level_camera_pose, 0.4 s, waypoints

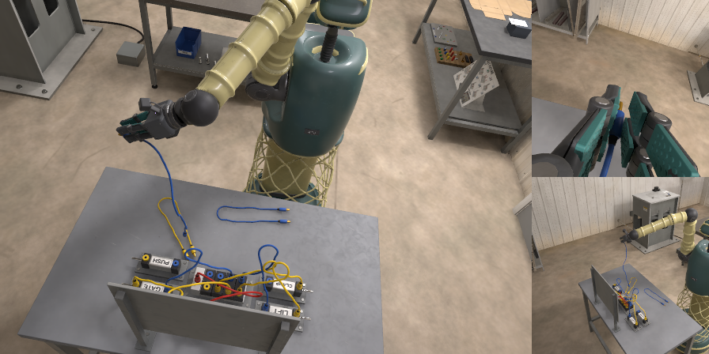R -271 753 701, -82 56 13, 16 0 99, 13. Base. Camera 1299, 9 79 61, 99 -11 0
R432688425418556513516500599013 B500500500

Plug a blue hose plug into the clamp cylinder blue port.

R432689425418556514516500599007
